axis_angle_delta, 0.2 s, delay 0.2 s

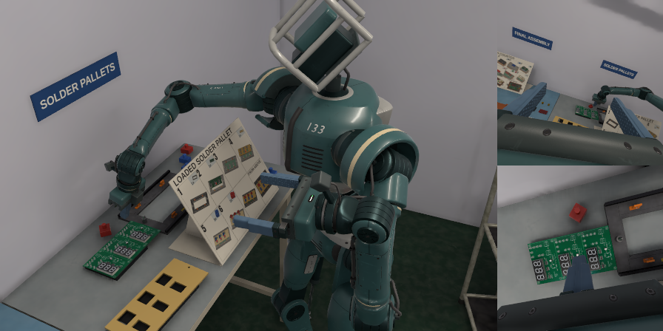R 534 -321 126, 18 -26 -95, -82 -57 0, 0. L 408 276 513, 60 -80 -7, -79 -60 10, 110. Base. Camera 740 893 1041, -39 -74 -55, -87 48 -4

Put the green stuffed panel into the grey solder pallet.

right position: 2.6 3.7 -4.4; rotation: 0.49 0.87 0.00 0.6; gripper: 4.1
left position: 0.1 0.0 0.0
base: 0.0 0.0 0.0
